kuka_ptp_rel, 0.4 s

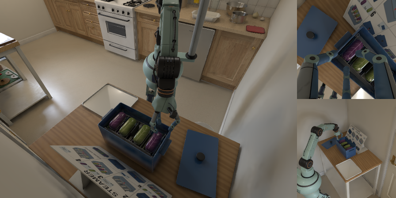R joints -4 32 78 -2 45 103, 654 45 211, 33 1 -94, -13 -99 -6, 52, tips 0 -34 146, 30 17 146, -29 17 146. Torso joints 303. Base. Camera 1013 41 750, -68 -10 -72, -15 99 0

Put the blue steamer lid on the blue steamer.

PTP_REL {A1 -8.65, A2 1.08, A3 0.68, A4 -5.97, A5 -4.98, A6 -9.08}
GRIP(53.3)
